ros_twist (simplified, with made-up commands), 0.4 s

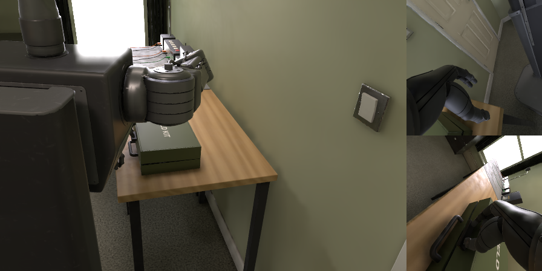R 547 0 888, 12 -33 -94, 95 32 1, 15, tips 11 20 104, 12 59 105, 5 37 62, -8 34 56, -18 33 50. L 278 0 938, 3 -5 -100, 45 89 -3, 59, tips 13 -4 105, 20 -75 105, 5 -75 106, -9 -34 56, -18 -33 50. Base. Camera -505 -296 1485, 87 3 -49, 5 -100 4

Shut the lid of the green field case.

right_twist: {linear: {x: 0.001, y: 0.000, z: -0.025}, angular: {x: 0.00, y: 0.00, z: 0.00}}
right_gripper: {position: 0.021}
right_thumb: {thumb_x: 0.001, thumb_y: -0.003, thumb_z: 0.001}
right_index: {index_x: 0.001, index_y: 0.002, index_z: 0.001}
right_middle: {middle_x: 0.000, middle_y: 0.000, middle_z: 0.000}
right_ring: {ring_x: 0.000, ring_y: 0.000, ring_z: 0.000}
right_little: {little_x: 0.000, little_y: 0.000, little_z: 0.000}
left_twist: {linear: {x: 0.000, y: 0.000, z: 0.000}, angular: {x: 0.00, y: 0.00, z: 0.00}}
left_gripper: {position: 0.058}
left_thumb: {thumb_x: 0.000, thumb_y: 0.000, thumb_z: 0.000}
left_index: {index_x: 0.000, index_y: 0.000, index_z: 0.000}
left_middle: {middle_x: 0.000, middle_y: 0.000, middle_z: 0.000}
left_ring: {ring_x: 0.000, ring_y: 0.000, ring_z: 0.000}
left_little: {little_x: 0.000, little_y: 0.000, little_z: 0.000}
cmd_vel: {linear: {x: 0.000, y: 0.000}, angular: {z: 0.000}}
